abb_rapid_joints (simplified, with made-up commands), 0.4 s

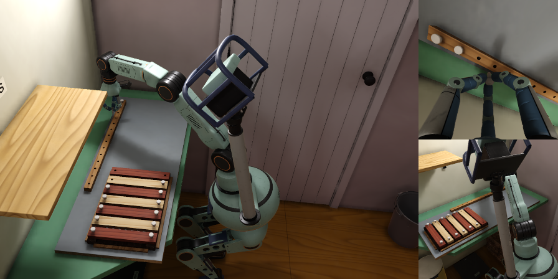R joints 34 30 57 8 82 -117, 518 -315 92, 1 0 -100, 13 99 0, 11, tips 0 -11 146, 13 8 146, -12 7 145. Torso joints 56. Base. Camera 182 1256 1262, -7 -76 -65, -100 3 6
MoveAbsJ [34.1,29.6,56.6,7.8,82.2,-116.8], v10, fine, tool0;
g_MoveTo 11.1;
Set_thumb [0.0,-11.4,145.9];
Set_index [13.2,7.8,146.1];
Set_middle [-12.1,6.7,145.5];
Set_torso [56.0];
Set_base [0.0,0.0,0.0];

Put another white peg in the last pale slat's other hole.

MoveAbsJ [25.5,18.4,73.7,5.8,75.5,-102.0], v300, fine, tool0;
g_MoveTo 0.0;
Set_thumb [0.0,0.7,139.9];
Set_index [-4.0,-2.0,136.0];
Set_middle [3.8,-2.3,136.6];
Set_base [-0.2,0.0,0.0];
